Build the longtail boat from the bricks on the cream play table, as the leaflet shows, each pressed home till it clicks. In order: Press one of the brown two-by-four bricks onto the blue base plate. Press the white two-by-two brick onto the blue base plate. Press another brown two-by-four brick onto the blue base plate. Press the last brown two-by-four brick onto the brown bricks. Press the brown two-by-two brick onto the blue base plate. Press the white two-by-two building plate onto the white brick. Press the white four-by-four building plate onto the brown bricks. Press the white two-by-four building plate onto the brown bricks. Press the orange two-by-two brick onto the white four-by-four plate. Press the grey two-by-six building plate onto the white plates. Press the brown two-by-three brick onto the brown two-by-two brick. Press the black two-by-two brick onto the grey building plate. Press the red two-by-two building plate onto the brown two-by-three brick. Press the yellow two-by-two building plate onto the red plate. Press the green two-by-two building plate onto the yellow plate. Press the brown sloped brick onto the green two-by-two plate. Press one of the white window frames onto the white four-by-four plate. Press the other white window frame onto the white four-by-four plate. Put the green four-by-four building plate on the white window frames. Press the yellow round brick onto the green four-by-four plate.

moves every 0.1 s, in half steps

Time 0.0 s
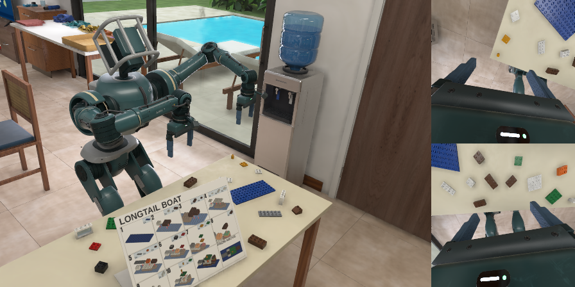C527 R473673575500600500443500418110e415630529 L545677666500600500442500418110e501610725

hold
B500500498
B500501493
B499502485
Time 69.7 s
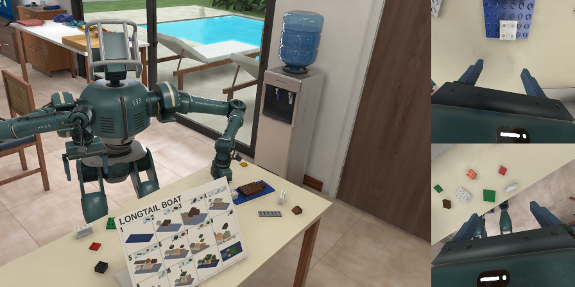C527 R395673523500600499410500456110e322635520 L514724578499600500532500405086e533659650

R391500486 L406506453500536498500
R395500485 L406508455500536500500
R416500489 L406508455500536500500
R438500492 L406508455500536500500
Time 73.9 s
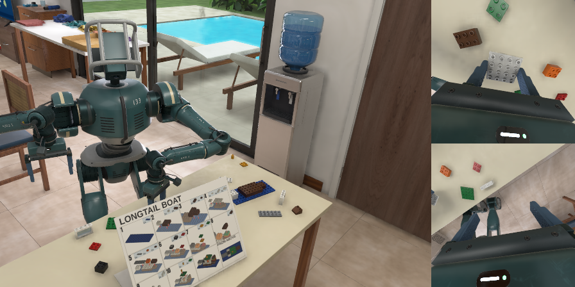C527 R369673519500600500410500456110e299641535 L456724549500600500454500411063e513672593

L592498549500472500500e563486582
L596498551502470500500e559482588
L596498551502472500500e551484594
L596500553500472500500e545480601
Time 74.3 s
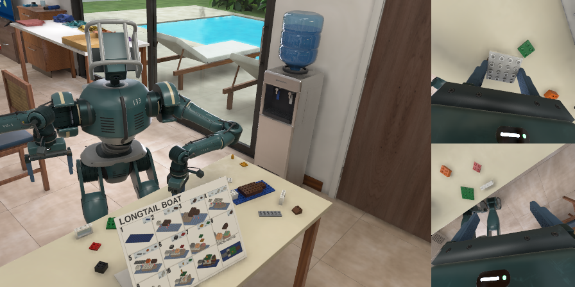C527 R369673519500600500410500456110e299641535 L476724560500600500474500404063e526669612

L598500553500470500500
L598498551500470500500
L598498551502472500500
L596500553502472500500
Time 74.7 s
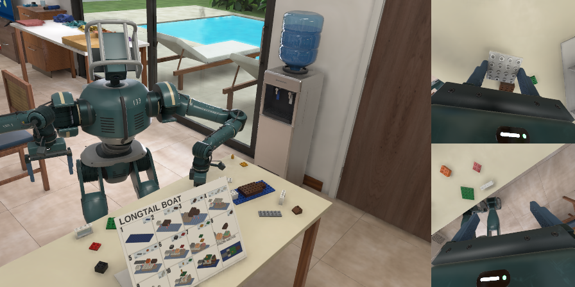C527 R369673519500600500410500456110e299641535 L497723571500600500495500400063e532664634

L598500553500470500500
L598498553500470500500
L598498553500470498500
L598500553500470498500
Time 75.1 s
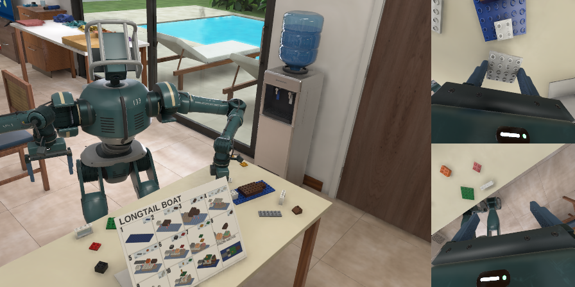C527 R369673519500600500410500456110e299641535 L518723582500600500518500402063e533658653

L598500551500472500500
L598498551500472500500
L600498553500470498500
L596498553500470498500
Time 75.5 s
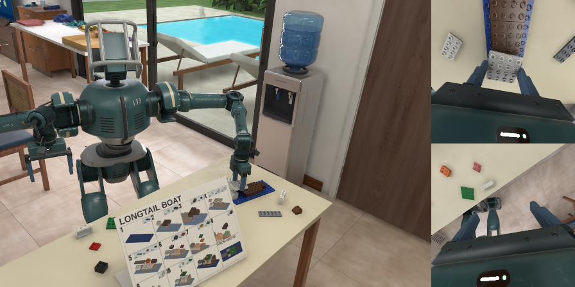C527 R369673519500600500410500456110e299641535 L539723593500600500539500408063e530652665

L590498549502474500500
L581500541500476500500
L557512530500482500500
L533520519500490498500
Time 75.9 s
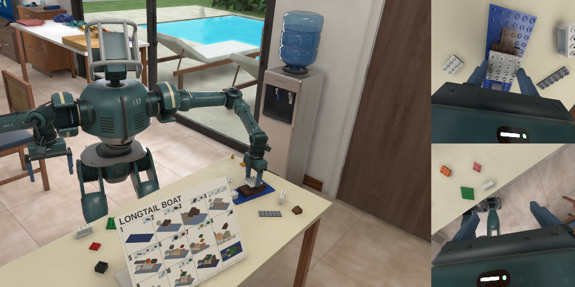C527 R369673519500600500410500456110e299641535 L554724601500600500553500415063e529650669

L510516506
L502506500
hold
L500500500
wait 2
L500508500
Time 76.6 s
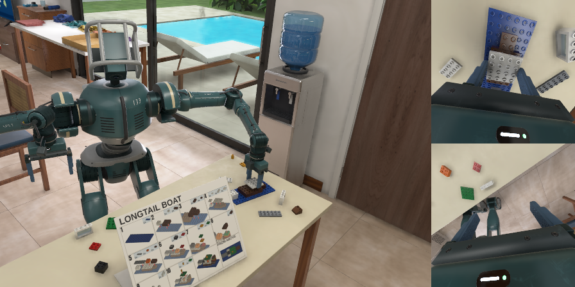C527 R369673519500600500410500456110e299641535 L555726601501600500553499415063e529651669

L500516502
L500520502
L500518502
L500510500
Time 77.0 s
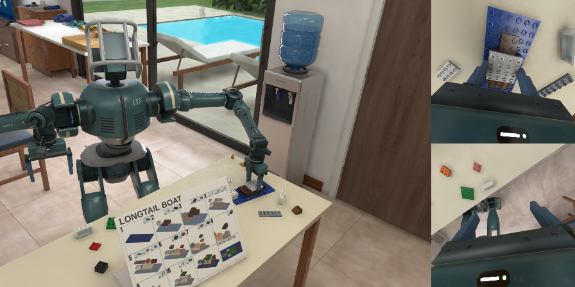C527 R369673519500600500410500456110e299641535 L555729602501600500553500415063e529651668

hold
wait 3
L500508500
L500516500
L500524500
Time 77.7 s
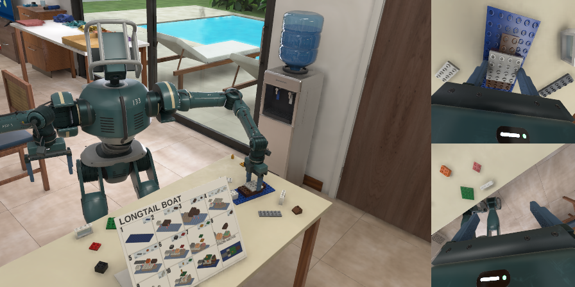C527 R369673519500600499410500456110e299641535 L555730601501600499553499415063e529651668

L500530500
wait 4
L500530500
hold
hold
L500516500
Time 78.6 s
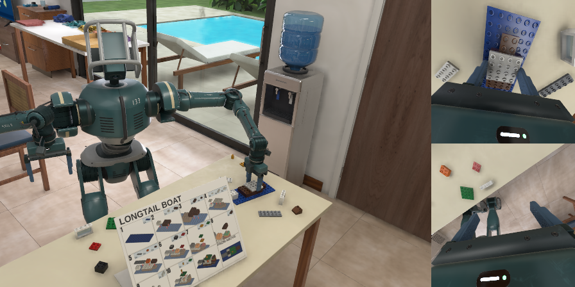C527 R369674520501600499410500456110e299641535 L555730601501600499553499415063e529652668

L500504500500500502510
L500500500
hold
hold
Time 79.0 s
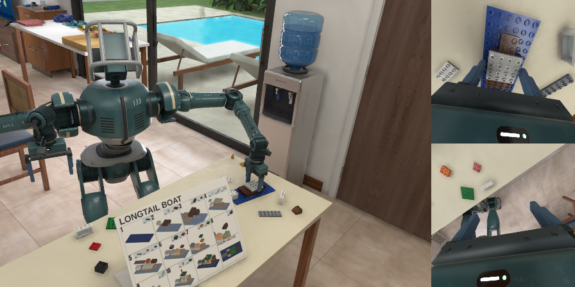C527 R369673519500600500410500456110e299641535 L555730601500600500553500415073e529651668

hold
hold
L500484500
L500470500
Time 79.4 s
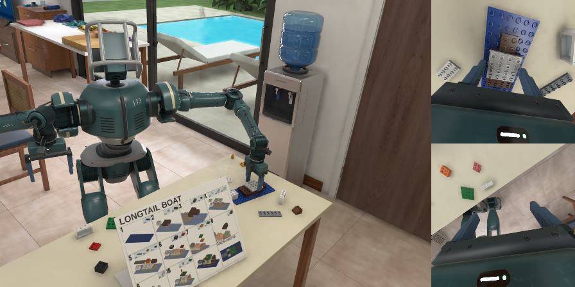C527 R369673519500600500410500456110e299641535 L555728601500600499553499415073e529651668

L500476500
L500492500
L500500500502500500500
L500500500502500500463
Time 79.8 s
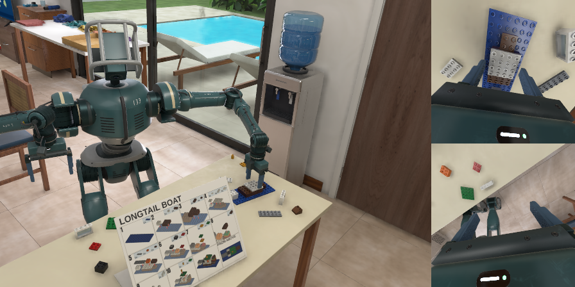C527 R369673519500600500410500456110e299641535 L555725601500600500553500415073e529650669

hold
hold
hold
hold
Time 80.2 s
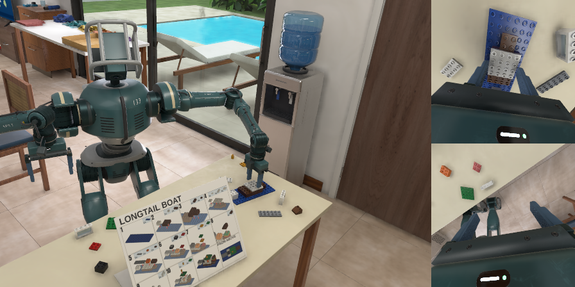C527 R369673519500600500410500456110e299641535 L555725601500600500553500415056e529651669

hold
hold
hold
L500502500
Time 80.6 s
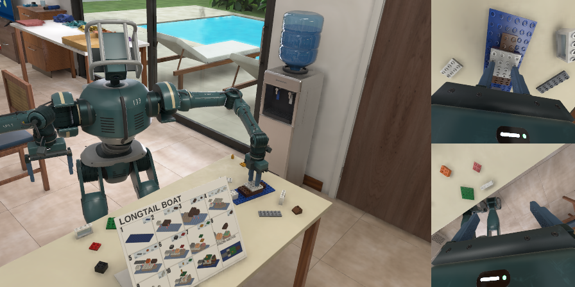C527 R369673519500600500410500456110e299641535 L555725601500600500553500415036e529651669

L500510500
L500518500
L500522500
L500524500
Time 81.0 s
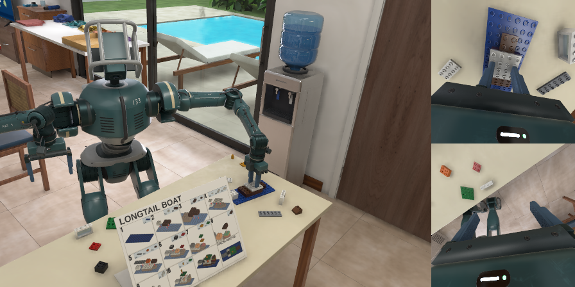C527 R369673519500600499410500456110e299641535 L555727601501600500553499415035e529651668

L500534502
L500540502
L500542502
hold
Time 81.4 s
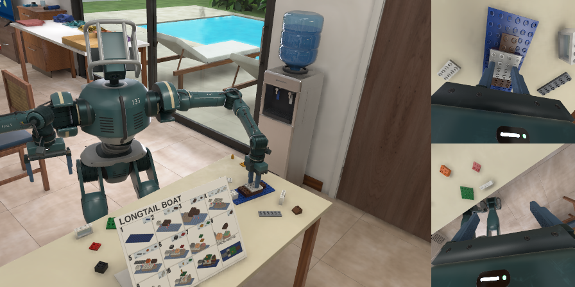C527 R368674520501600499410500456110e299641535 L555728601501600500553499415035e529651668

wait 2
L500524500
L500508500
L500494500
L500482500
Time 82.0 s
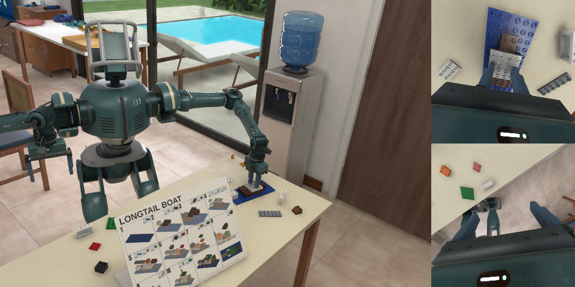C527 R369674519500600500410500456110e299641535 L555728601500600500553500415036e529651668

L500482500
L500490500
L500498500
hold
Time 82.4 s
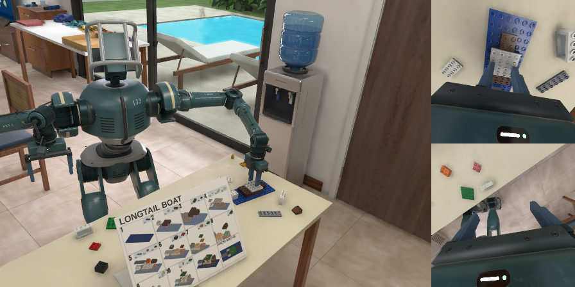C527 R369673519500600500410500456110e299641535 L555725601500600500553500415036e529651669

hold
L498490502500506500540
L494480504500514500540
L486484508500530500540
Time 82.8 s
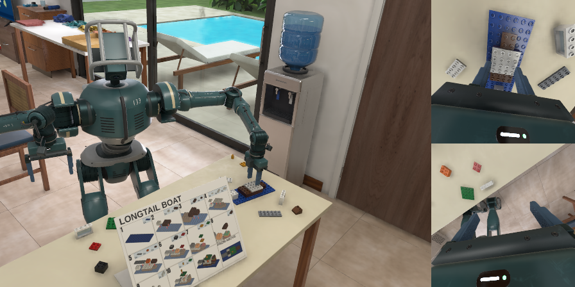C527 R369673519500600500410500456110e299641535 L555723602500600500549500413050e528650670

L478496515500546500536
L475502519500554502500
L473502519500558502500
L471502519500560500500
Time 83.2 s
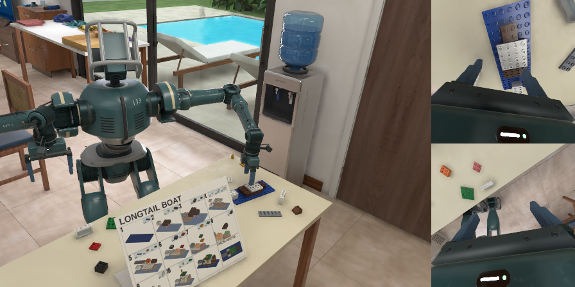C527 R369673519500600500410500456110e299641535 L549723606500600500507500400086e527647674

L471502519500560500500
Re500500498 L471502519500560500500e489494522
L471502521500560502500
L473502519500558502500
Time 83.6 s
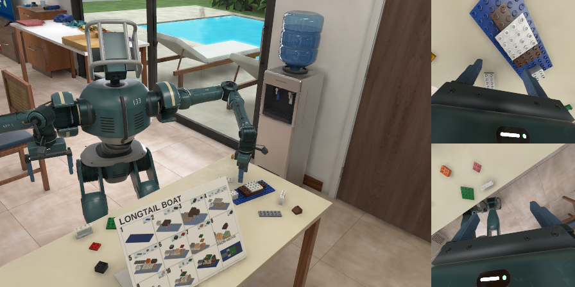C527 R369673519500600500410500456110e299641535 L543723609500600500468500405086e524645679

L473504521500558500500
L473502519500560500500
L471502519500560500500
L471502519500560500500
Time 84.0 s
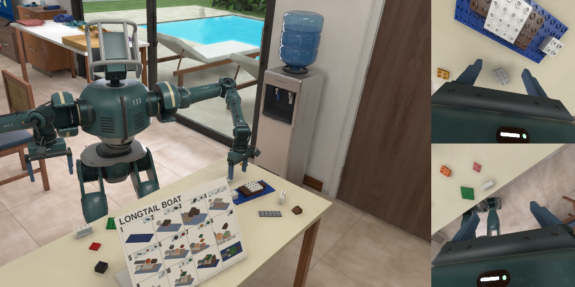C527 R369673519500600500410500456110e299641535 L536723614501600500427500432086e522642683

L471502519500560502500
L473502519500560502500
L473502519500560500500
L471502521502560500500
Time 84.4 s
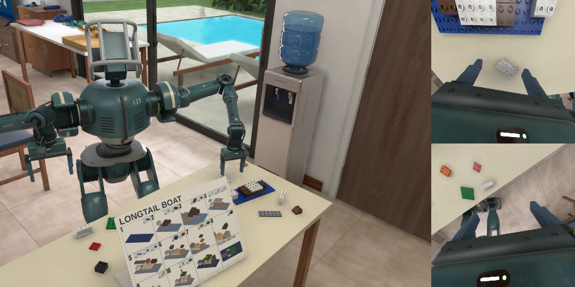C527 R369673519500600500410500456110e299641535 L530724619500600500404500471086e519639686

L471502519500558500500
L475508517500552500500
L478518515500546500500e494500506
L486530508500530502500
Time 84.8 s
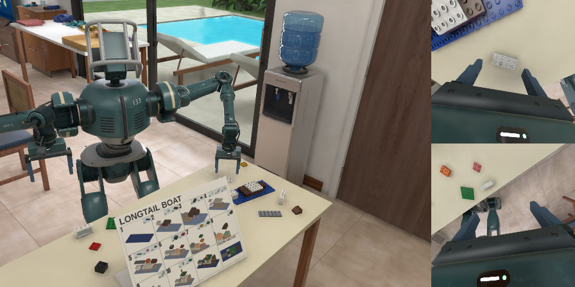C527 R369673519500600500410500456110e299641535 L525727622500600500400500507086e517637688

L492538504500516502500
L498528502
hold
hold
hold
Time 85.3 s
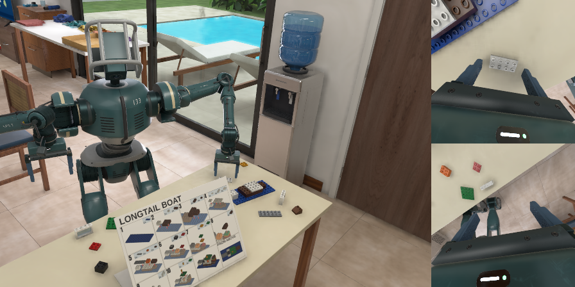C527 R369673519500600500410500456110e299641535 L525731622500600500401500511086e518638687

hold
L500512500
L500524500
L500530500
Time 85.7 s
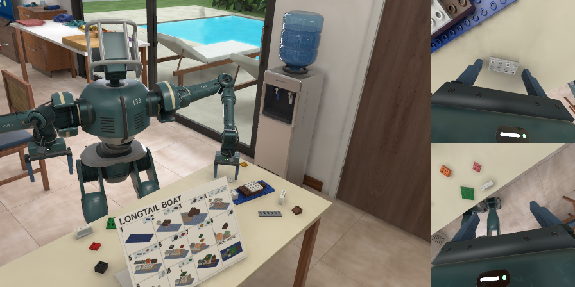C527 R369673519500600500410500456110e299641535 L525734622500600500401500511086e519639686

L500526500
L498516502
hold
hold
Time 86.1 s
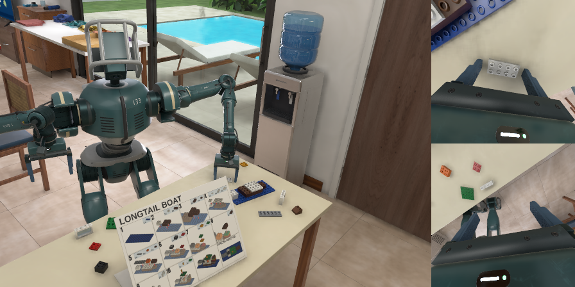C527 R369673519500600500410500456110e299641535 L525737622500600500401500511086e520640684

L500500500500500500460
L500500500500500500460
L500500500500498500462
hold
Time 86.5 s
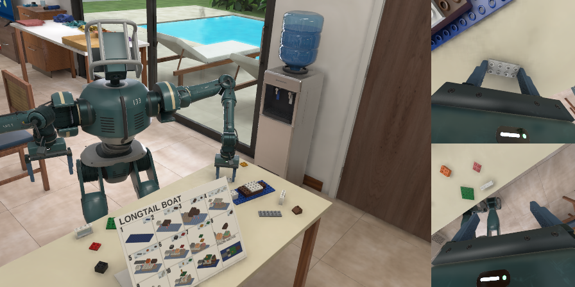C527 R369673519500600500410500456110e299641535 L525737622500600500401500510063e520640685

hold
hold
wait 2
L500478500
L500454498500502500500
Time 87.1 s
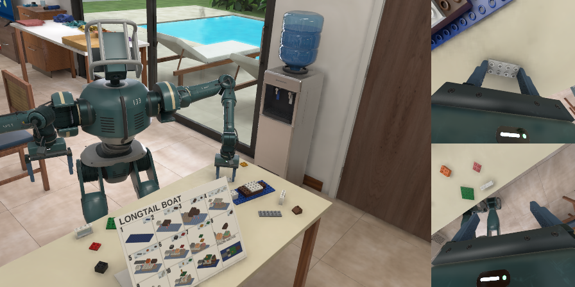C527 R369673519500600500410500456110e299641535 L525735622500600500401500510063e520639685

L504440494500506500500
L512442486500512500500
L523462469500528500500
L535484455500542500500
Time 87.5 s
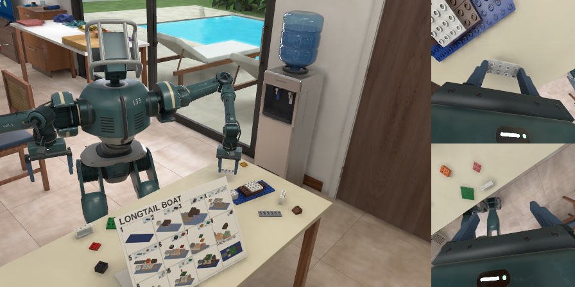C527 R369673519500600500410500456110e299641535 L527724619500600500402500521063e518638687

L542496445502552500500
L546496436500558500500
L548496434500562500500
L548496436500562500500
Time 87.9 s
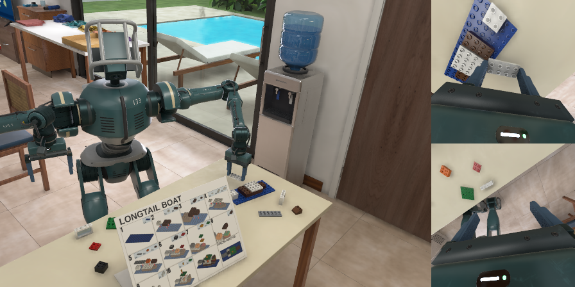C527 R369673519500600500410500456110e299641535 L536723606500600500419499559063e525645677

L544496443500556498500
L536500451498546498500
L525510467498532500500
L513520484500518500500
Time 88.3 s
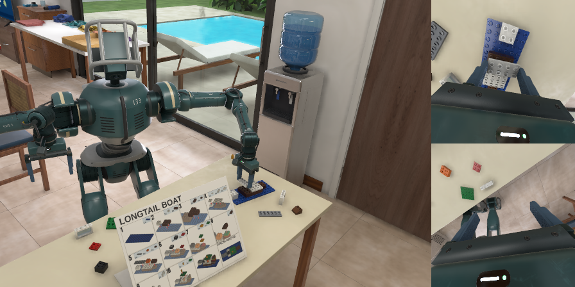C527 R369673519500600500410500456110e299641535 L544723596500600500444500583063e529651667

L506516494
hold
hold
hold
hold
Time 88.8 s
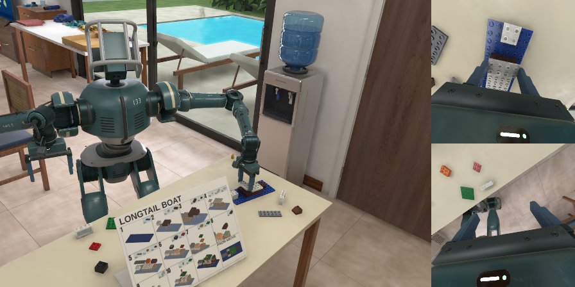C527 R369673519500600500410500456110e299641535 L545725595500600500447500585063e530652666

L500514498
L500528498
L500526500
L502512502500500498500
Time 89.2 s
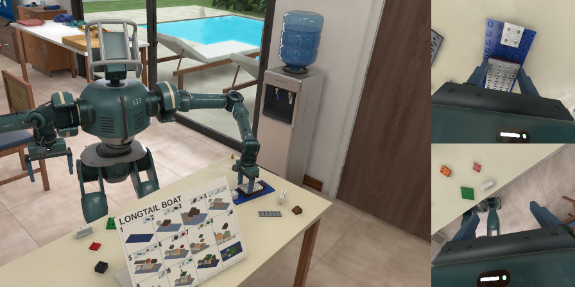C527 R369673519500600500410500456110e299641535 L545729595500600500447500585063e530653665

hold
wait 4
L500508500
L500516500
L500522500
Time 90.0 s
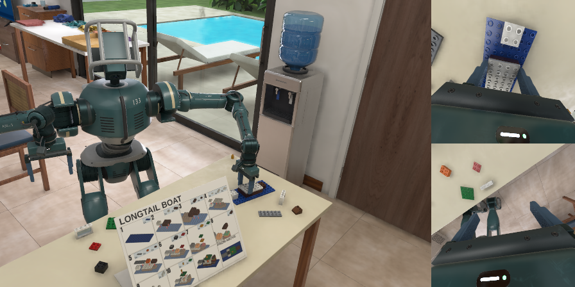C527 R369673519500600500410500456110e299641535 L545730595501600500447501584063e530653665

L500526500
L500528502
hold
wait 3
L500512500
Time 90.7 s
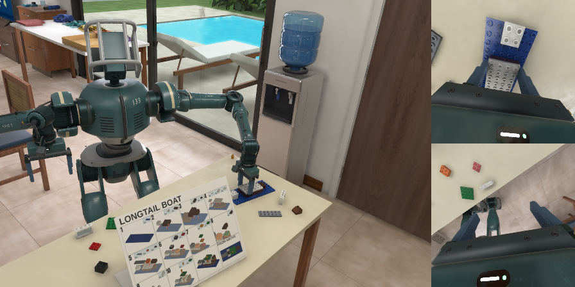C527 R369674519500600499410500456110e299641535 L545731595501600500447501584063e530653665

L500502500500500500510
L500500500
hold
hold
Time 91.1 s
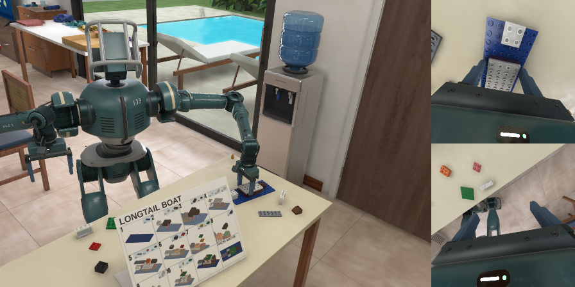C527 R369673519500600500410500456110e299641535 L545731595501600500446501584073e530653665

hold
hold
L498478498
L494460494500500500481
L477458483500496500500
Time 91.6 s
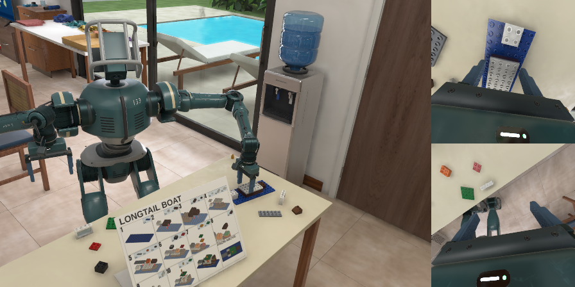C527 R369673519500600500410500456110e299641535 L545726594501600500447501584070e530652666

L457472469500494502500
L436486452500492502500
L422498440500488500500e513520454
Re500494502 L416502437500488500500e512524440
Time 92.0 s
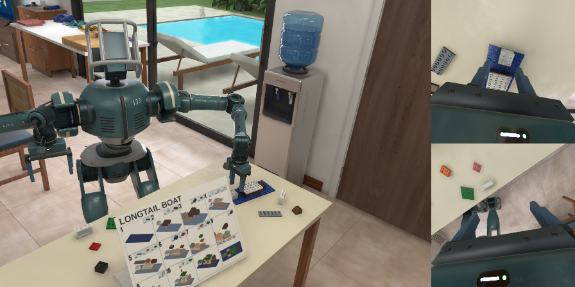C527 R369673519500600500410500456110e299641535 L532723585500600500441500581054e532655659

L414502437500488500500e510526432
L412504437500488500500e508526428
L412504437500488500500
L416502437500488500500
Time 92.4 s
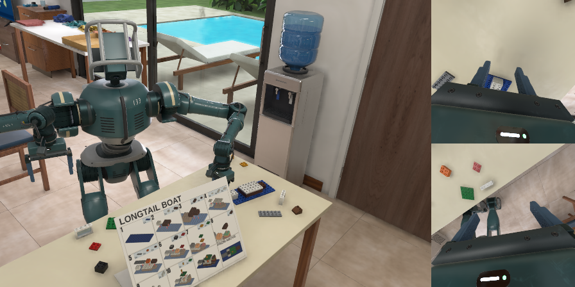C527 R369674519500600500410500456110e299640535 L513723572501600500434500575054e533661644

L414502437500488500500
L414502437500488500500
L414502439500488500500
L414502437500488500500
